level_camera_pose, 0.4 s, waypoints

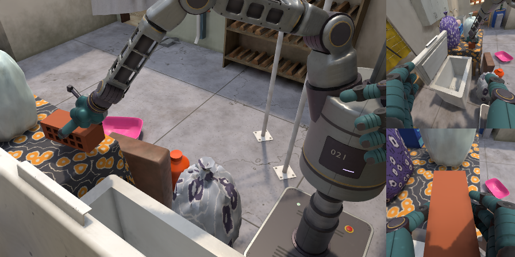R -516 854 1060, -64 70 31, 44 0 90, 93, tips 0 -63 231, 37 65 235, 0 58 234, -37 64 234. L 358 410 546, -88 45 12, 25 22 94, 202, tips 0 120 232, 37 -117 234, 0 -117 234, -37 -117 234. Camera 1010, 0 63 77, 100 0 0
R371713515436570531544500590093t500500500i500500500m500500500r500500500 L590603387412545512525522594202t500500500i500500500m500500500r500500500

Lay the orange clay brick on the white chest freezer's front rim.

R403715494439570536550499587078t500523496i500483498m500490498r500483498 L590603387412545512524522594202
